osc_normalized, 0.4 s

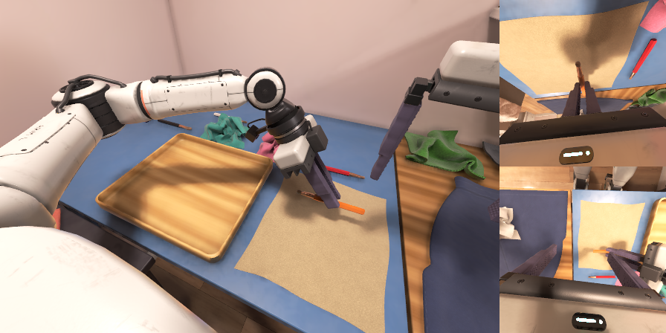R 436 -68 187, 0 0 -100, 0 100 0, 128. L 463 44 62, 9 -61 -79, 99 15 -1, 12. Base. Head 32 42. Camera 141 44 398, 63 39 -67, 53 -85 0

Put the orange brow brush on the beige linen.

[0.000, 0.000, 0.000, 0.000, 0.000, 0.000, -1.00, -0.022, -0.069, -0.160, -0.006, -0.008, -0.031, 0.86, 0.000, 0.000, 0.000, 0.000, 0.000]
